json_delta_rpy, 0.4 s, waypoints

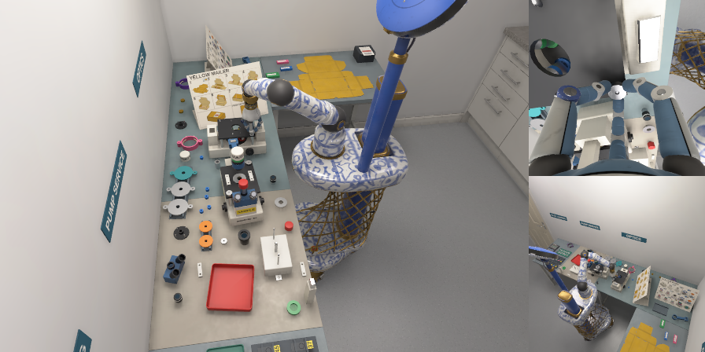R 394 -191 959, -1 0 -100, -76 65 0, 19, tips 0 -17 145, 16 8 146, -14 11 146. Base. Camera 511 1114 2093, -9 -66 -75, -99 14 0

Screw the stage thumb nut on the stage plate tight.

{"arm": {"position": {"x": 0.0, "y": -0.6, "z": 0.8}, "rotation": {"roll": -0.1, "pitch": 0.0, "yaw": -0.6}, "grip": 0.17, "thumb": {"thumb_x": 0.0, "thumb_y": -3.5, "thumb_z": 0.4}, "index": {"index_x": 2.7, "index_y": 0.9, "index_z": 0.7}, "middle": {"middle_x": -2.0, "middle_y": 2.2, "middle_z": 0.6}}}
